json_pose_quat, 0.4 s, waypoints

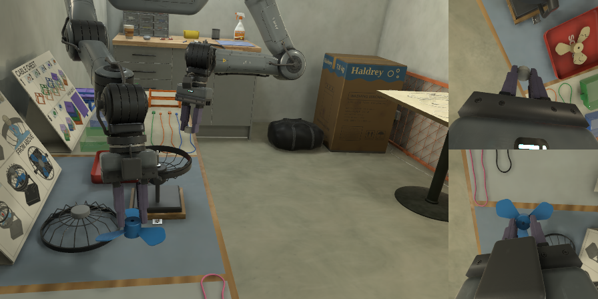R 673 -11 126, 29 7 -95, 27 -96 1, 30. L 231 107 150, 17 -10 -98, -49 -87 0, 26. Base. Camera 1273 64 514, -92 13 -38, 11 99 7
{"right": {"position": [0.673, -0.011, 0.126], "rotation": [0.017, -0.979, -0.134, -0.150], "gripper": 0.030}, "left": {"position": [0.231, 0.107, 0.150], "rotation": [0.026, 0.963, -0.250, 0.096], "gripper": 0.026}, "base": [0.000, 0.000, 0.000]}

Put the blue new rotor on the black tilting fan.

{"right": {"position": [0.672, -0.010, 0.213], "rotation": [0.018, -0.980, -0.133, -0.150], "gripper": 0.000}, "left": {"position": [0.231, 0.107, 0.237], "gripper": 0.000}}
